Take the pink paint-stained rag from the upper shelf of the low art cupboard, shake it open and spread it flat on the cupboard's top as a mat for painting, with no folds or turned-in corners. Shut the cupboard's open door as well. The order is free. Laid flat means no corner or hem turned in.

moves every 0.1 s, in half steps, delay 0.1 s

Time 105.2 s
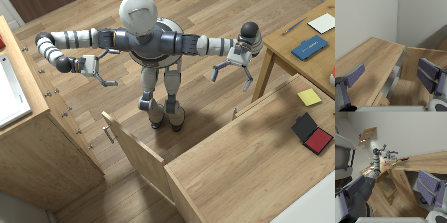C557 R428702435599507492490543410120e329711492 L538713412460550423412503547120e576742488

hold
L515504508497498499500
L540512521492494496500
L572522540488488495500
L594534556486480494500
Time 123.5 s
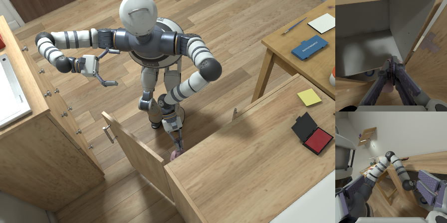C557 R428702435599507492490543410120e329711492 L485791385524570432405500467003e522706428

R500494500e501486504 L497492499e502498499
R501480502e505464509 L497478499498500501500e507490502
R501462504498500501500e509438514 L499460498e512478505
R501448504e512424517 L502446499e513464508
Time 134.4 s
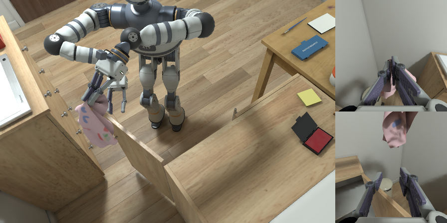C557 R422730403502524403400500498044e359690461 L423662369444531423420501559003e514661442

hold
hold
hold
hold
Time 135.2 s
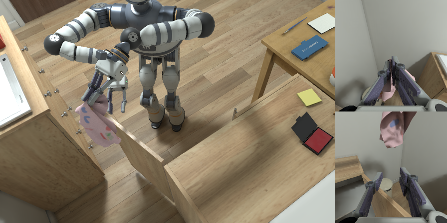C557 R422730403502524403400500498044e359690461 L423662369444531423420501559003e514661442

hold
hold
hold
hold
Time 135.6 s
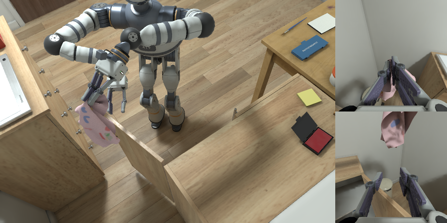C557 R422730403502524403400500498044e359690461 L423662369444531423420501559003e514661442

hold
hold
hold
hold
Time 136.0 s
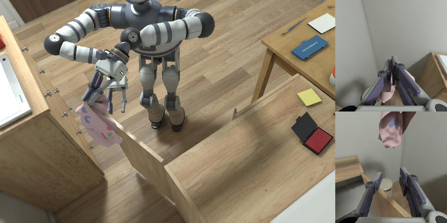C557 R422730403502524403400500498044e359690461 L423662369444531423420501559003e514661442

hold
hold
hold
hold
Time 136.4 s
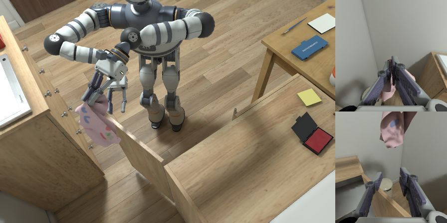C557 R422730403502524403400500498044e359690461 L423662369444531423420501559003e514661442

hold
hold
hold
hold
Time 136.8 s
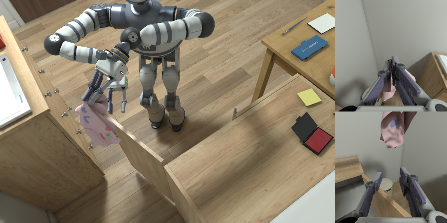C557 R422730403502524403400500498044e359690461 L423662369444531423420501559003e514661442

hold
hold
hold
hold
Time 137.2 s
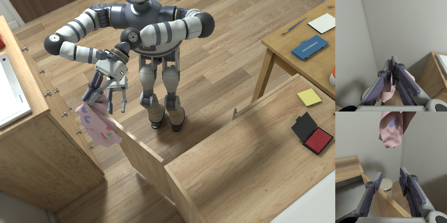C557 R422730403502524403400500498044e359690461 L423662369444531423420501559003e514661442

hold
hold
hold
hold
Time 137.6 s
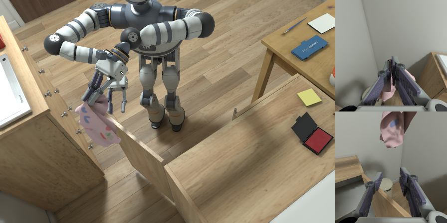C557 R422730403502524403400500498044e359690461 L423662369444531423420501559003e514661442

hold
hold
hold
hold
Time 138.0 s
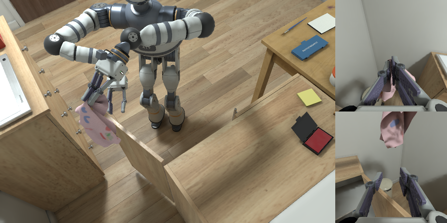C557 R422730403502524403400500498044e359690461 L423662369444531423420501559003e514661442

R501498496500502500500 L500500500501496502500e497502497
R503498491500506500500 L496500501501492502500e493502498
R505494484498512501500 L492500501500488500500
R508494479498518501500 L487502500500482500500
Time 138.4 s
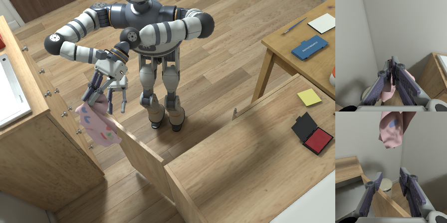C557 R422729402500523403400500500044e360689461 L423662369445531422418500558003e513661442

R510488472498522501500 L485498501500476500500
R512486467498526501500 L482500502500470500500
R514486464498528501500 L482500502500470500500
R514486464496530501500 L482500502498470501500
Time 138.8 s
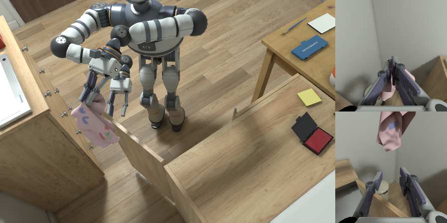C557 R424728397487523403401500513044e369690457 L420662369457531415411500546003e506659444

R513486462496530501500 L484498501500468500500
R513484462496530501500 L482500502499468498500
R513484462496530501500 L482500502500470500500
R515484462496530501500 L482500502500470500500
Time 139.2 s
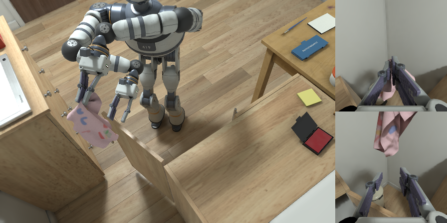C557 R426725389468521408405499533044e381692452 L417662369475531409404500527003e493657446

R515486463496530501500 L484500501500468500500
R514486466496528501500 L482500502500468500500
R510488472498524501500 L482500504498472501500
R509488476498520501500 L484500503498476501500
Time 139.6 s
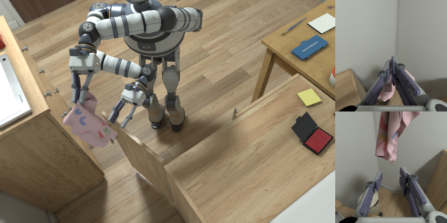C557 R429722382450519415414500551044e395694450 L414662369493532405400500507003e478659450

R506492481498514501500 L490500501497482499500
R506494486498508501500 L492500502499488498500
R502496493498504501500
L498500501500498500500
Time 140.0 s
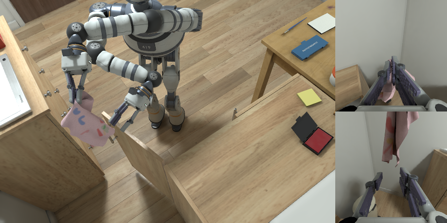C557 R430721378441518422420500560044e404695450 L411662370506531405400500494003e465664455

hold
hold
hold
hold
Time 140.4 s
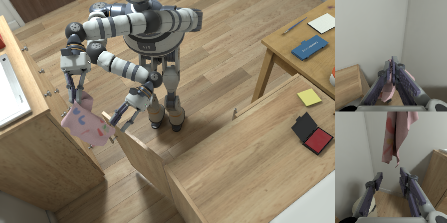C557 R430721378440517422420500561044e404695450 L411662370506531405400500494003e464664455

hold
hold
hold
hold
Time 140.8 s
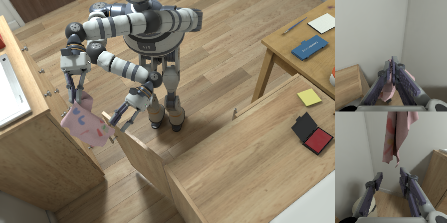C557 R430721378440517422420500560044e404695450 L411662370506531405400500494003e464664455

hold
hold
hold
hold
hold
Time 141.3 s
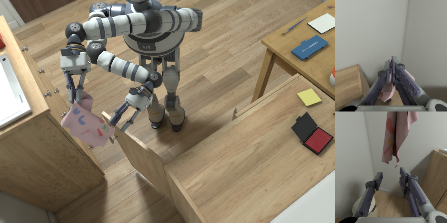C557 R430720378440517422420500560044e404695450 L411662370506531405400500494003e464664455

hold
R497500499
R487500492498500501500
R474498483498500501497
R459496478497500503500
R453496473497498503500
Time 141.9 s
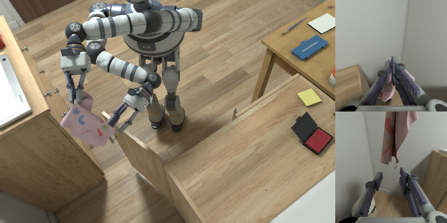C557 R428720377440517422420500561044e403695450 L411662370506531405400500494003e464664455

R455498472
R464498472496500501500
R474498473498500501500
R479500473
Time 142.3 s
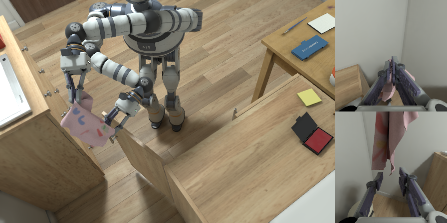C557 R419720371440514421420500560041e397695450 L411662370506531405400500494003e464664455

R482500476
R485500480
R492500488
hold
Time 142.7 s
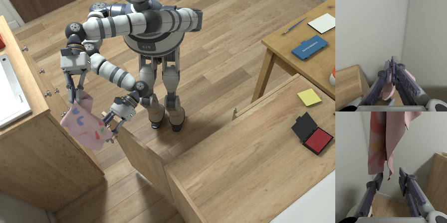C557 R416720367440514421420500560041e396696450 L411662370506531405400500494003e464664455

hold
R500500500500500500460
hold
hold
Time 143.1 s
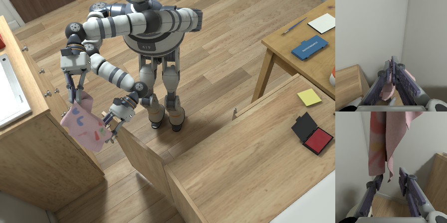C557 R416720367441514421420500560041e396696450 L411662370506531405400500494003e464664455

hold
hold
hold
hold
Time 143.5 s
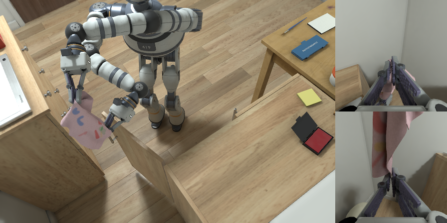C557 R416720367440514421420500560002e396696450 L411662370506531405400500494003e464664455

hold
hold
hold
hold
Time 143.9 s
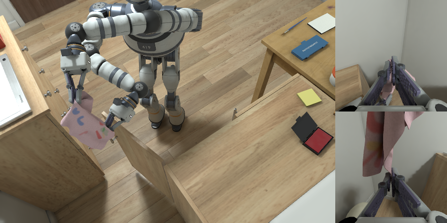C557 R416720367441514421420500560002e396696450 L411662370506531405400500494003e464664455

hold
hold
hold
hold
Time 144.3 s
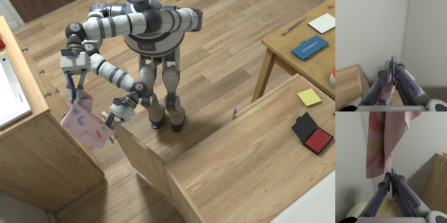C557 R416720367440514421420500560002e396696450 L411662370506531405400500494003e464664455

hold
hold
hold
hold
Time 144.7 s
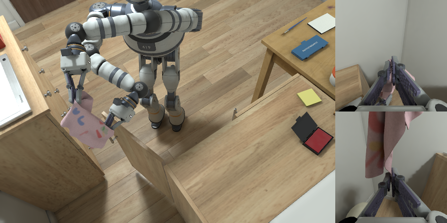C557 R416720367440514421420500560002e396696450 L411662370506531405400500494003e464664455

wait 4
R498494501504498505500 L504502499500502500500
R497488503508496512500 L511506496500504500500
R495474504518494522500 L521512493502508499500
R491464505527490531500 L527516491504512499500
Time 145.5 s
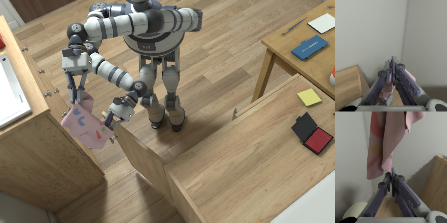C557 R415718367441514420419492558002e395694450 L413663369504531405400501496003e469662453

R488454508534488541500 L534522489504516501500
R484446509541484548500 L541526489504520501500
R484442509544484551500 L548532487506524500500
R484440509544484553500 L554534485508526498500
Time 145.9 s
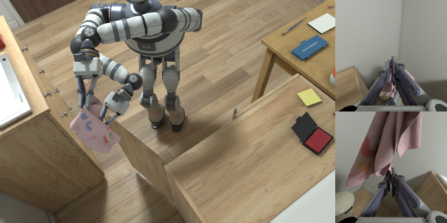C557 R413708369445518419422456544002e390683453 L420668367492533406400501508003e486658447

R485442511543484553500 L556536484508526498500
R485442511543482553500 L558536483508528498500
R485440511544482553500 L558536483506528500500
R486440509544482553500 L558536483506528500500
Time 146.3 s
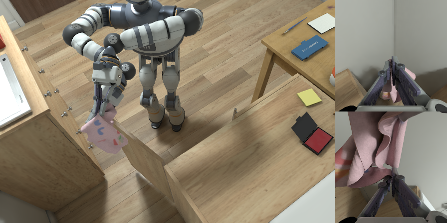C557 R410699371447521418436426522002e387675456 L429674364478537410403502524003e501659443

R488440508543484553500 L558536483506526500500
R494438506542480545500 L558544479506526498500
R497440503539480550500 L551540483503526497500
R506436500539476542500 L547550483501524497500
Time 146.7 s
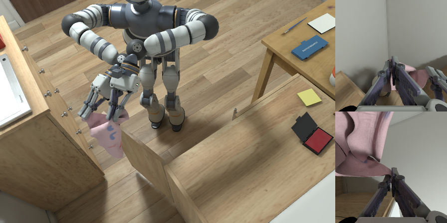C557 R409688372443521421478403490001e391665461 L440680362462543418409499541003e520664442

R510434497538474538500 L536558486497518499500
R511432494540474533500 L524566490493514498500
R510430492543472528500 L511574494487508498500
R510428492545476523500 L499582498482504497500
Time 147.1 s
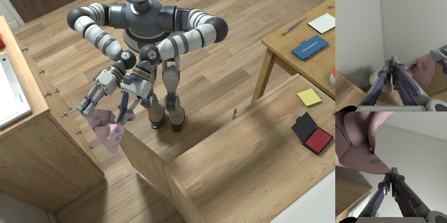C557 R412680371443512419520406472001e396661463 L444685362456546423412496548003e526667442

R511422496548478518500 L482596508484498501500
R514420498550484513500 L461614521490492508500
R500502500496502493500 L500498500502500499500e498498501
hold
